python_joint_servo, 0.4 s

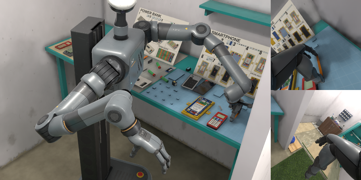R joints -36 55 63 136 83 -88 8, 351 -495 253, 0 0 -100, 100 0 0, 96, tips 17 -13 122, 29 106 123, 6 107 125, -18 107 121. L joints 93 33 -108 63 -99 84 -53, 636 153 29, -1 1 -100, -23 -97 -1, 51, tips 16 0 124, 28 -91 125, 6 -45 64, -14 -43 56. Torso joints 667. Base. Camera 519 -1188 1026, -25 78 -57, 95 32 2
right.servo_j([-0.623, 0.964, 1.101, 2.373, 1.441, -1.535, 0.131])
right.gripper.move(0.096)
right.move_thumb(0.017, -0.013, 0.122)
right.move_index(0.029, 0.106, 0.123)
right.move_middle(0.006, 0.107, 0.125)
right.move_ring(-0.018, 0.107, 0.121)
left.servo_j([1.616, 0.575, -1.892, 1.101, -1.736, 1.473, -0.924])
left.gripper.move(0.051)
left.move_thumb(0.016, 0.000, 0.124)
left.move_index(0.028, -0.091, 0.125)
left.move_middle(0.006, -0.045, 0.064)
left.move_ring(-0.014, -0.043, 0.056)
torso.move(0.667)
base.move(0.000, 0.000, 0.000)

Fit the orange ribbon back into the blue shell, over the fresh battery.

right.move_index(0.029, 0.106, 0.124)
left.servo_j([1.627, 0.585, -1.888, 1.113, -1.731, 1.482, -0.928])
left.gripper.move(0.036)
left.move_thumb(0.017, -0.017, 0.125)
left.move_index(0.027, -0.074, 0.125)
left.move_ring(-0.013, -0.043, 0.056)
